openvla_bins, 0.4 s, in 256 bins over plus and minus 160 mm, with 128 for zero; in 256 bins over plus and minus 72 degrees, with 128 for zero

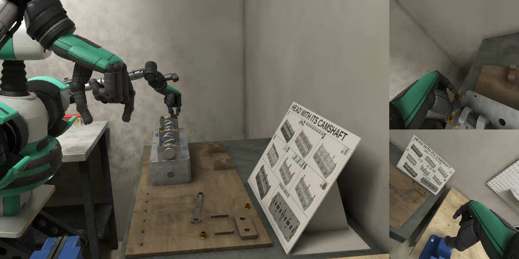R -145 -24 604, 5 97 25, 100 -6 6, 30, tips 15 16 125, 15 78 126, 6 44 74, -10 40 66, -22 39 59. L -83 -67 1539, 8 95 29, -56 28 -78, 7, tips 16 -31 124, 16 -62 125, 7 -44 67, -10 -40 60, -22 -40 55. Base. Camera 1341, -5 -97 -26

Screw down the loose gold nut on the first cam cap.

128 128 128 128 128 128 81 128 128 128 128 128 128 128 128 128 128 128 128 128 128 128 128 127 128 126 75 114 19 128 128 128 128 128 128 127 128 130 128 128 129 128 128 130 128 128 128
